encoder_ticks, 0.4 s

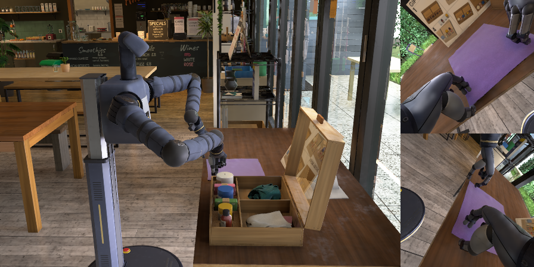R joints 66 45 -85 112 81 -53 -22, 427 -72 30, 0 -6 -100, 9 99 -6, 34, tips 15 22 124, 24 72 125, 6 72 125, -10 40 66, -21 39 59. L joints 92 49 -124 136 31 -69 101, 395 160 29, -9 0 -100, -99 7 9, 34, tips 15 -22 124, 23 -71 125, 7 -71 125, -10 -41 66, -22 -39 60. Torso joints 684. Base. Camera 458 -1743 743, -5 95 -30, 100 5 -2
2801,2556,1077,3323,2975,1441,1802,34,15,22,124,24,72,125,6,72,125,-10,40,66,-21,39,59,3092,2608,637,3597,2406,1259,3194,34,15,-22,124,23,-71,125,7,-71,125,-10,-41,66,-22,-39,60,684,0,0,2048

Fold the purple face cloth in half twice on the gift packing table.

2817,2562,1094,3339,2991,1417,1811,34,15,22,124,24,72,125,6,72,125,-10,40,66,-21,39,59,3135,2612,638,3617,2446,1254,3187,34,15,-22,124,23,-72,125,6,-71,125,-10,-41,66,-22,-39,60,685,0,0,2048
